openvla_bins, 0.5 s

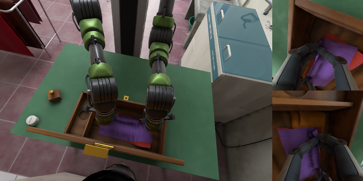R -116 108 622, -4 18 98, 15 -97 18, 0, tips 0 -7 145, 12 6 145, -12 6 145. L 52 132 621, -10 18 98, 4 98 -18, 0, tips 0 7 144, 12 -6 145, -12 -6 145. Base. Camera 651, 8 -47 -88

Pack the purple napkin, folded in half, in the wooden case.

128 127 128 128 128 128 0 128 128 128 128 128 128 128 128 128 128 128 128 128 128 128 0 128 128 128 128 128 128 128 128 128 128 128 128
